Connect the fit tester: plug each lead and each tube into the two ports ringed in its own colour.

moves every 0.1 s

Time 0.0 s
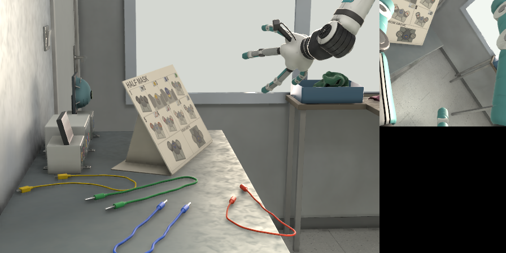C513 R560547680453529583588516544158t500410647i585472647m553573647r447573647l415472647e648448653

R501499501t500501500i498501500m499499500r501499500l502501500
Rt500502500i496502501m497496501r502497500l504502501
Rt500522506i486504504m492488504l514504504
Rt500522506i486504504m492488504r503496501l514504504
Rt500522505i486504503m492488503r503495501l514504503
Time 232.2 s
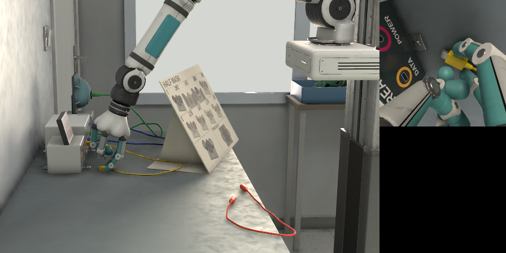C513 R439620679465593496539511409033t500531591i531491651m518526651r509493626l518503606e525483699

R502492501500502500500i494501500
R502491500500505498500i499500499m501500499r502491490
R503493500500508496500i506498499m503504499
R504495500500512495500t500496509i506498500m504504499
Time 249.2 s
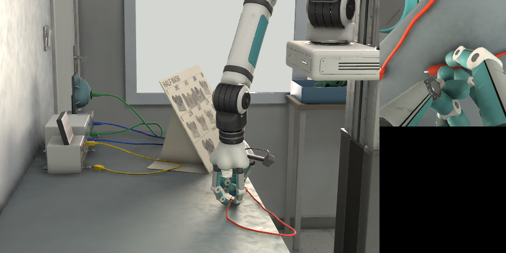C513 R529622613504599515400505498026t500532591i518494647m511516647r509493627l518503606e560477653

Rm497495500
Rm496495499
Ri498501500m497495500
Rm497495500
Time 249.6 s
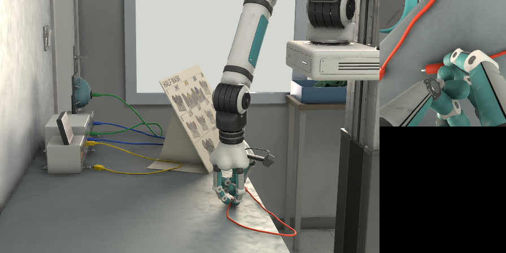C513 R529622613504599515400505498022t500531591i515494647m508512647r509493627l518503606e560477653

Rm497494498
Rm497493498
Rm498494498
Rm500496499
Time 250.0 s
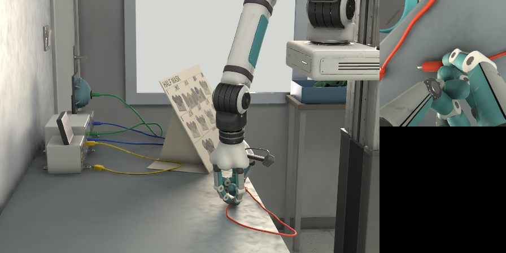C513 R529622613504599515400505498020t500532591i514493648m505508647r509493627l518503606e560477653

hold
hold
hold
R501497502
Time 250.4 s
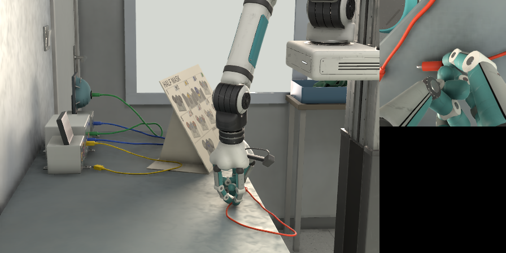C513 R529622613504599515400505498019t500531591i515493648m505508647r509493626l518503606e560477653

R500493502
R498488502500498500500
R489485506500494500500m499497499
R478485510501489500500
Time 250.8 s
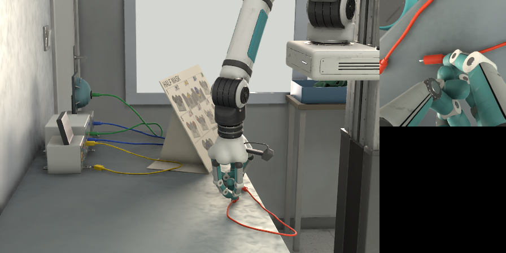C513 R527618614504599515400505493019t500532591i514495648m506506646r509493627l518503606e560474654

R466490516501483500500
R456496519502477500500
R450499522502474500500
R447499524502472501500
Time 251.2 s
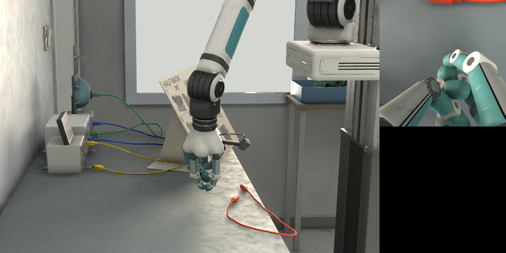C513 R509616622499598518407506463018t500532591i514495648m505505646r509493626l518503606e553475659

R447498527502471501500
R449497529502471501500
R451497532501471501500
R454497535501471502500
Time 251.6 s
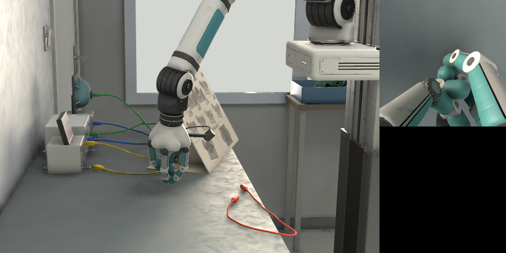C513 R486616634491598518431507428017t500531591i514495648m505505646r509493627l518503606e544478667

R457496539500471501500
R459496542500471501500
R460496544500472501500
R462495544500472500500
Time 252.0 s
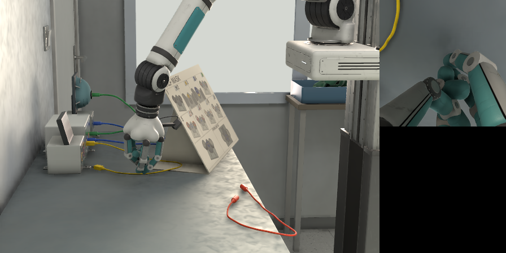C513 R467615651483598512467506406018t500532591i514495648m505505646r509493626l518503606e536477678

R465494545500471500500
R469494546500471500500
R475493547500472500500
R478492547500473500500
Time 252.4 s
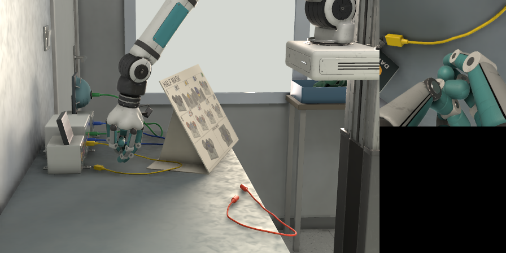C513 R453613671481598504509506401017t500531590i514495648m505505646r509493627l518503606e530476692

R481493548500473499500
R482494548500474499500
R482499540500478499500
R481503529501483500500
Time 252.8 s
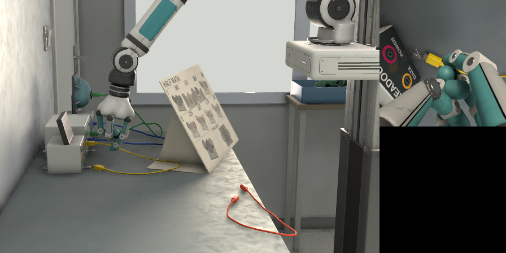C513 R445611690482598497544505410018t500532591i514495648m505505646r509493626l518503606e527476705

R484506516501490500500
R488506507500496500500
R494503503500499500500
hold
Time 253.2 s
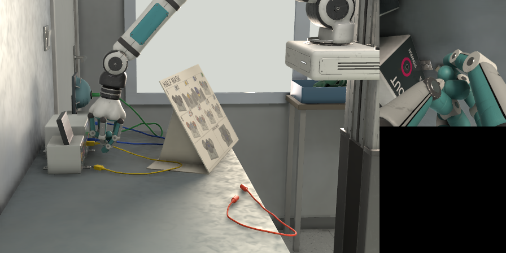C513 R439613694483599496552505415017t500531591i514495648m505505646r509493626l518503606e524482708

hold
R501499500
Ri506499500m503505501r496500505
hold
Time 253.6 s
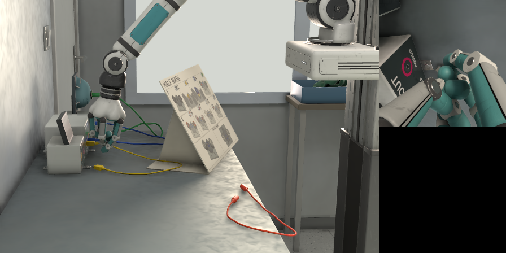C513 R439613694483598496552505415018t500532591i515495647m505506646r509493627l518503606e524482707

Rm503505501r496500504
Ri504499499m503505500
Rm503505500
Rm503505500
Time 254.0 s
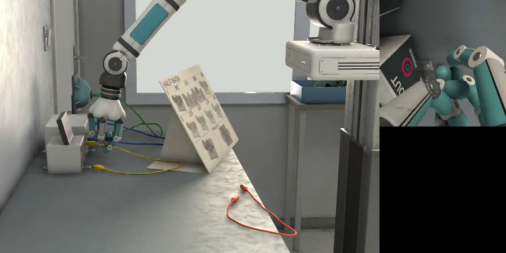C513 R439613694483598496552505415020t500531592i521494647m508511646r505494632l518504607e524482707

Rm503505500
Rm504505500
hold
hold
